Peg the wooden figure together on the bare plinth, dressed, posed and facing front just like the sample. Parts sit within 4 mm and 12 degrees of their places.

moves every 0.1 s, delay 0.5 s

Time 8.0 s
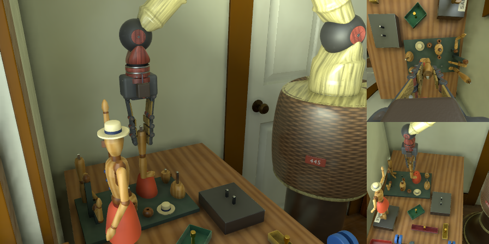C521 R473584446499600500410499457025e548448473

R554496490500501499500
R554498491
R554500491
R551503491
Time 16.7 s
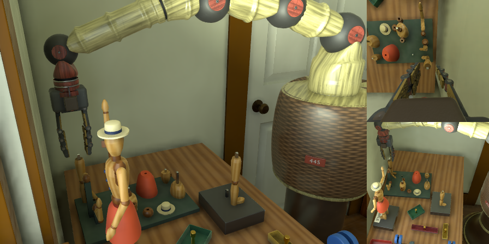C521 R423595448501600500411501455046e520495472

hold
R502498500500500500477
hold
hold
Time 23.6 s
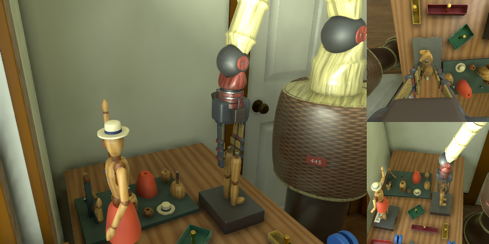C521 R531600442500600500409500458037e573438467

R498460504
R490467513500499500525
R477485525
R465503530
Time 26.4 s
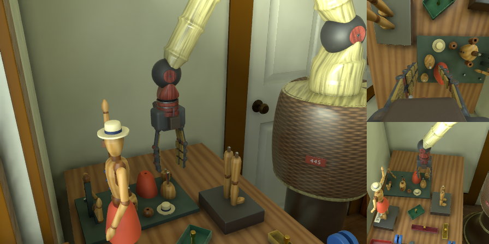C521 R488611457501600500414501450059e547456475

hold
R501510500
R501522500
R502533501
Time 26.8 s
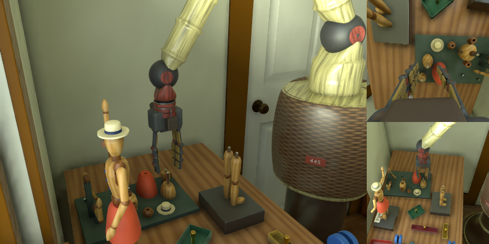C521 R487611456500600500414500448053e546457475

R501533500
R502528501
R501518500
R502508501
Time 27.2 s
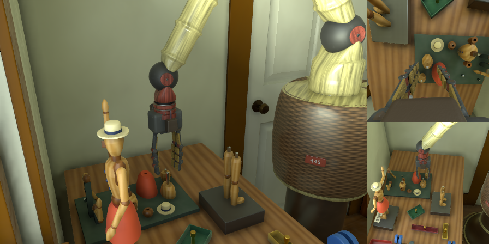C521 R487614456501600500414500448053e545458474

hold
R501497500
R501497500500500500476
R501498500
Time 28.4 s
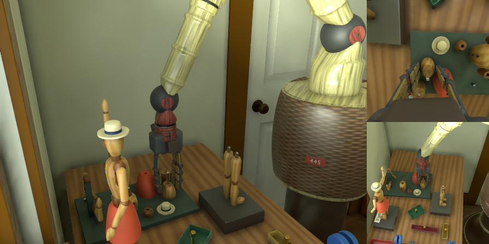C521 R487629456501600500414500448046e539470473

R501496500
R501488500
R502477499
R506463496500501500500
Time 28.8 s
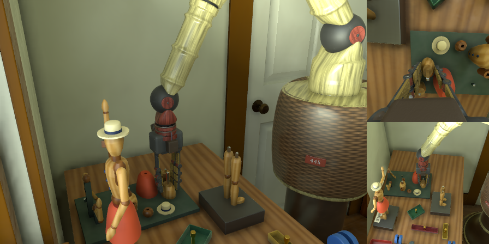C521 R487629456501600500414500448038e539470473

R511455492
R515451487500502500500
R519453483500503500500
R524456481
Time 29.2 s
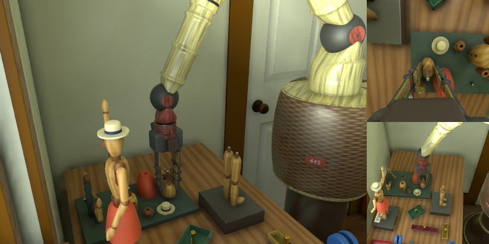C521 R487626456500600500414500448038e540469473

R527459481500502499500
R532461482500503499500
R534462483500503499500
R538464485500502499500
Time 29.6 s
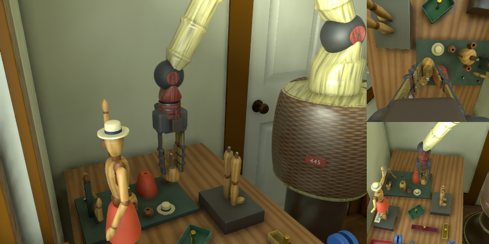C521 R491609452500600500413499451038e548456473

R540466487500502499500
R542469489500502499500
R543472492500502499500
R541478496500502499500
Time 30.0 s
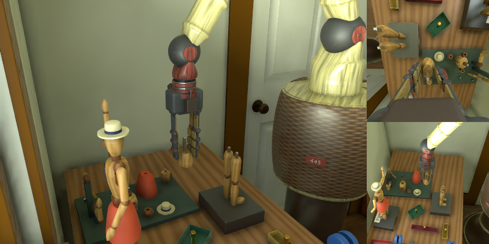C521 R502593444499600500411499454038e561443471

R537483499500502499500
R530491501
R522496502
R512500501
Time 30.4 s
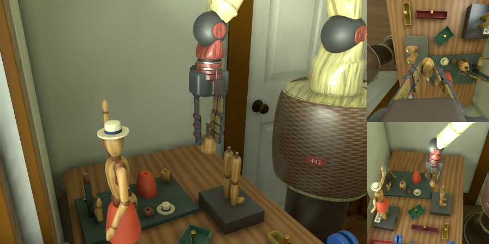C521 R518579438499600500410500456038e577431472

R504500501
hold
hold
hold
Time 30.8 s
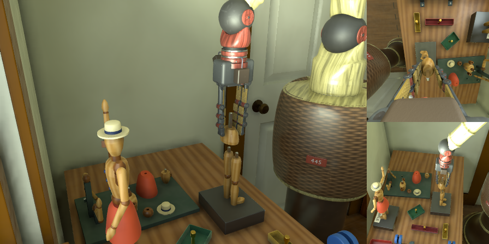C521 R532574438500600500409500458038e589425474

hold
R501505501
R500512501499501500500
R500514501
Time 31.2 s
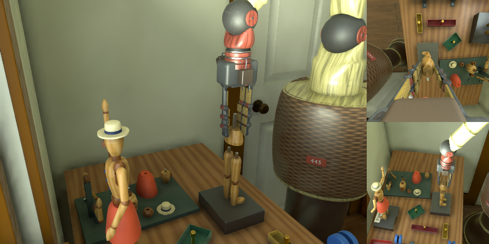C521 R533574438500600501409501458038e590425474

R500511501
R501509501
R502507501
R502504501
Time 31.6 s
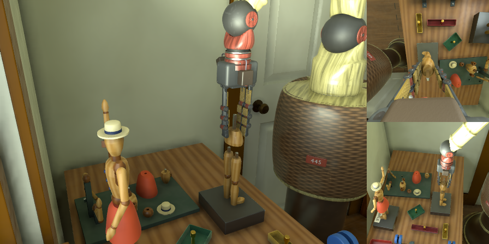C521 R534576438500600500409501458038e589425474

hold
hold
hold
R501503501
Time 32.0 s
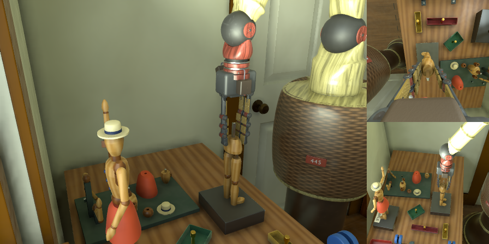C521 R533581438500600500409500459038e586427472

R501507500
R501507500
R501503500
R501502501
hold
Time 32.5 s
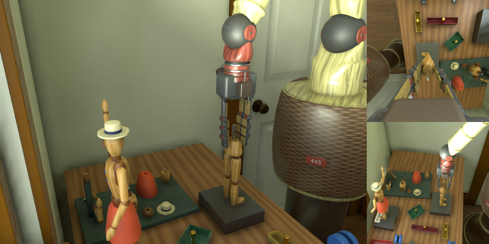C521 R533582438500600500409500459038e585428472

hold
R501502501500500500515
hold
hold
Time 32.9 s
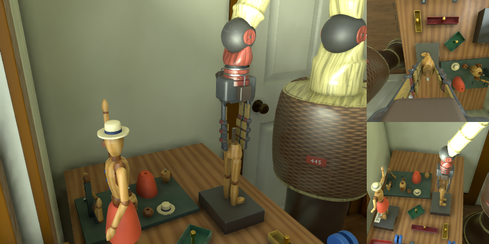C521 R533585438500600500409500459038e584429471

hold
hold
hold
R502490501
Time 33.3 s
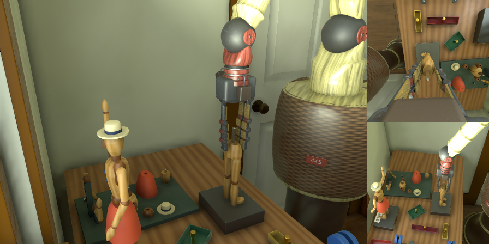C521 R533585438501600500409501459038e583430471

R501478501
R500465502
R499457505
R490464514500500500519
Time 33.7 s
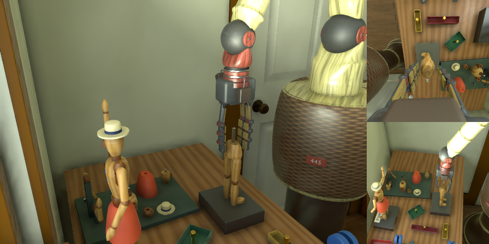C521 R533586438501600500409500459053e583430471

R478484529
R468504538
R461515538501499500500
R459520533
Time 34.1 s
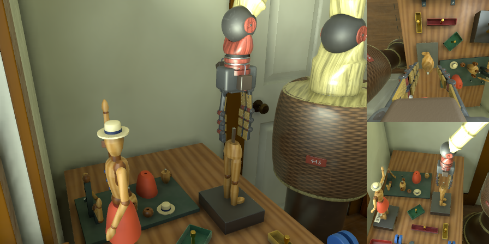C521 R533576438500600500409500459053e588426474

R458523528
R458524523
R457526519500499501500
R457527514
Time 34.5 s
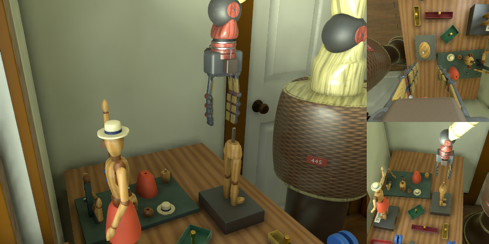C521 R524571450501600499409500459058e589423480

R456529510501499501500
R456531506
R457533502
R459534498500499502500
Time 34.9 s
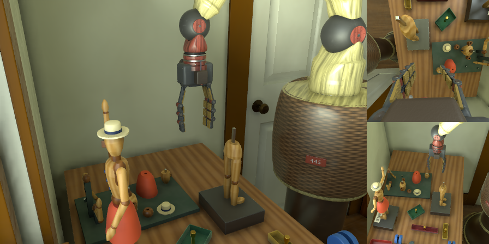C521 R506581461501600500409501458072e573431481

R462535495
R468534493
R475532493
R484527494
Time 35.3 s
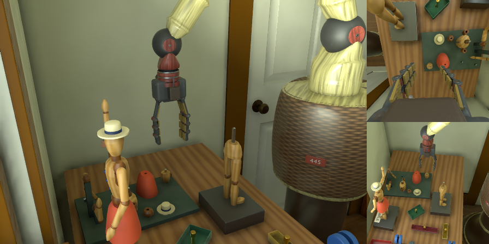C521 R488594465502600500410502457072e556443481

R492521496
R497513498
hold
hold
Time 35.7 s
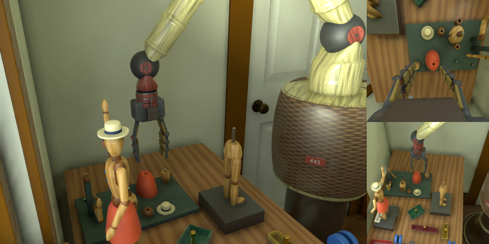C521 R472608463501600500410501456072e542459479

hold
hold
R502507500500499500500
R502516500
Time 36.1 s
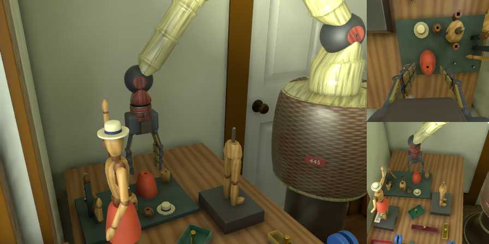C521 R469616462501600500410501456072e537467478

R502523500
R501522500
R502518500
R502512500
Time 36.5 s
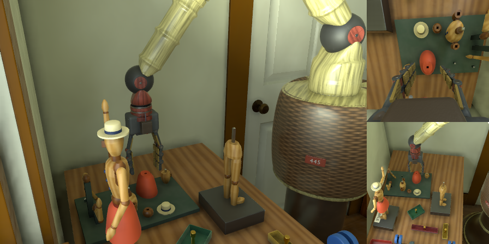C521 R469616462500600500410500456072e537468478

R501504500
R502500501
hold
R501498501500500500478
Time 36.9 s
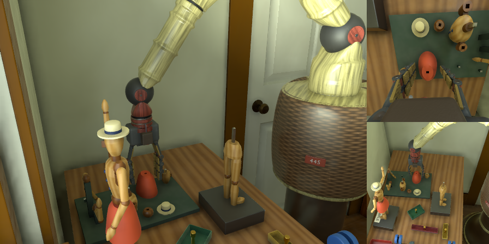C521 R469626462501600500411501455072e534474477

R501498500
hold
hold
hold
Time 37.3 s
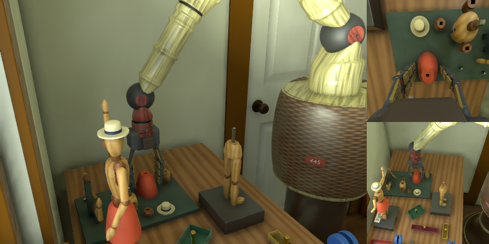C521 R469629462500600500411500455072e533476477

hold
hold
hold
R501496501
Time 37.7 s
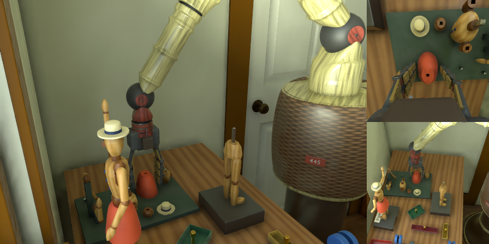C521 R469629462501600500411501455069e533476477

R502487500
R503475500
R507461498
R512452497
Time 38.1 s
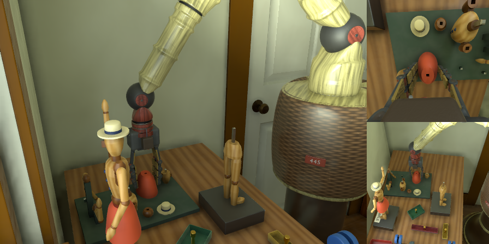C521 R469629462501600500411501455059e533476477

R517448495500501500500
R522449493
R526451491500501499500
R530454490
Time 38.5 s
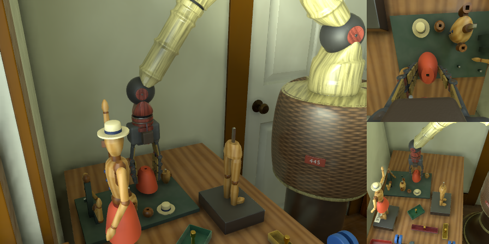C521 R469622462500600500411500455058e534473477

R533456489
R535457489
R537458488500501499500
R538460487
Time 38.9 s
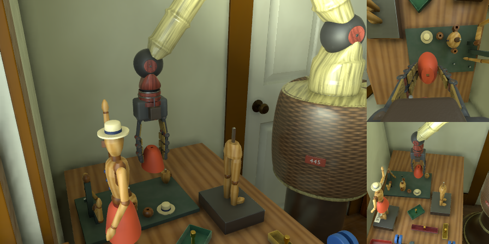C521 R478600459499600500410499456058e548453477

R539462486
R541464486
R543466486500501499500
R544468486
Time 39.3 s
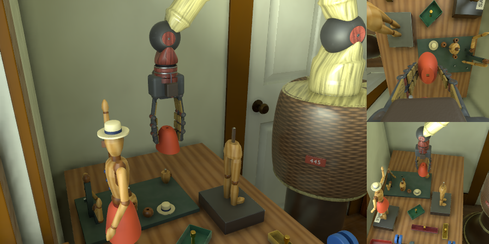C521 R490584454499600500410500457058e559442477

R545470485
R546474485
R543481485
R539489487499501498500
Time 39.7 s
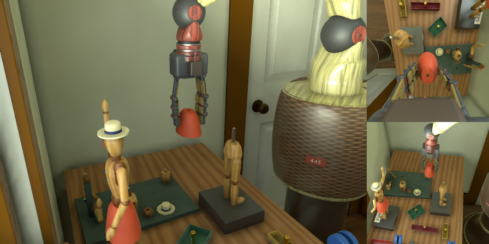C521 R505570448499600500410500457058e575430478

R528499491
R518507495
R509508498500500499500
hold
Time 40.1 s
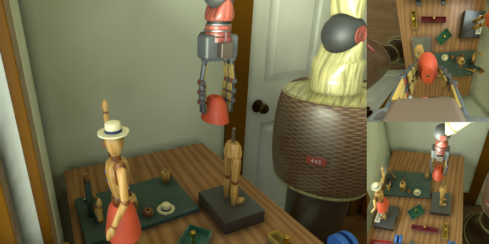C521 R523558442499600500409499458058e592421480

R500499501
hold
R501499501
hold
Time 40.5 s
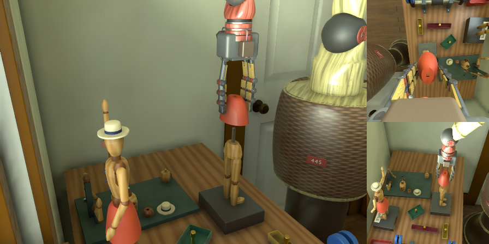C521 R534559438501600500409501459058e599419481

R501500500
R500508500
R500518501
R500528501
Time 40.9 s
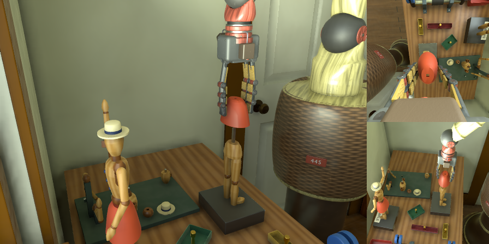C521 R534559438501600500409501459058e598420480

R501532501
R501528501
R501520501500500501500
R502513502
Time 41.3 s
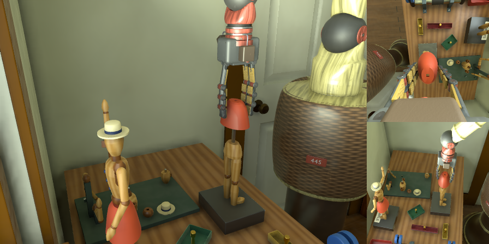C521 R533562437501600500409501459058e597420480

R502510501
R501508501
R501508500
hold
